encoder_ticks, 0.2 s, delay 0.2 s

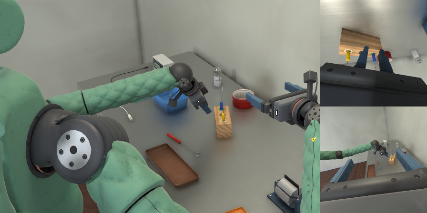R joints -31 53 48 127 -52 49 -47, 537 -511 419, 66 74 -7, 74 -67 -4, 110. L joints 58 6 -64 71 38 -69 1, 952 -186 94, 47 -26 -84, 77 59 25, 27. Torso joints 789. Camera -671 -771 1090, 79 37 -49, 39 -92 -8
1699,2656,2594,3497,1452,2605,1512,110,2711,2116,1320,2861,2476,1266,2058,27,789

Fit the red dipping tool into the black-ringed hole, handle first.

1698,2655,2595,3498,1452,2604,1512,110,2743,2132,1248,2908,2449,1176,1984,35,789
